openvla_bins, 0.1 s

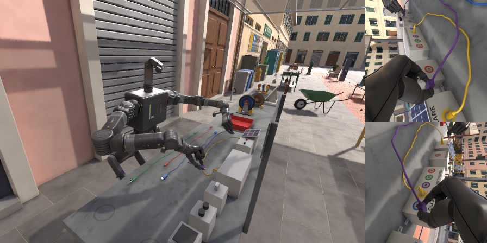R 92 225 895, 52 85 -3, 53 -29 80, 6, tips 16 31 124, 16 59 126, 7 45 62, -10 43 56, -22 42 51. L 358 75 1300, 53 85 -3, 52 -29 80, 5, tips 15 -33 125, 15 -61 126, 7 -45 62, -10 -43 56, -22 -42 51. Base. Camera 653, 5 -92 -38

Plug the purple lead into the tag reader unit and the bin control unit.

129 128 129 128 128 128 0 127 129 128 128 128 128 128 128 129 128 128 128 128 128 128 129 128 129 128 128 128 0 128 128 128 128 128 128 128 128 128 128 128 128 128 128 128 127 121 128
